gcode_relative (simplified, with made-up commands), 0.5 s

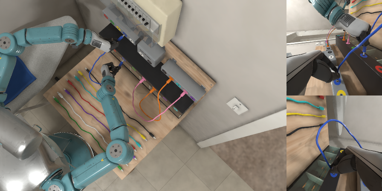R 665 11 127, 76 -6 -64, 4 100 -5, 0, tips 10 43 125, 17 51 125, 6 44 69. L 727 67 267, 79 -6 -61, 0 99 -10, 0, tips 14 -38 125, 16 -55 126, 7 -44 67. Base. Camera 419 -418 1486, 17 17 -97, 71 -71 0

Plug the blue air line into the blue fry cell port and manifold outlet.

T1 G91 G1 X10.2 Y9.1 Z3.2 A0.0 B0.0 C0.0 S0.1
T2 G91 G1 X10.8 Y0.1 Z0.3
